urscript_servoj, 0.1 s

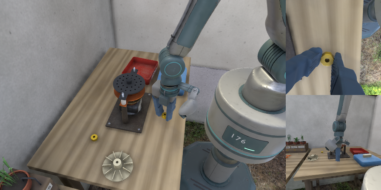R joints 53 26 135 4 22 -55, 256 -289 49, 0 5 -100, 4 100 5, 24. Torso joints 163. Base. Camera 711 -124 620, -61 -38 -69, -52 85 0
servoj([0.9276, 0.4474, 2.3504, 0.0751, 0.3867, -0.9589])
rq_move(188)
set_torso([0.163])
set_base([0.000, 0.000, 0.0000])

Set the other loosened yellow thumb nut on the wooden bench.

servoj([0.9276, 0.5154, 2.3548, 0.1079, 0.3085, -0.9845])
rq_move(255)
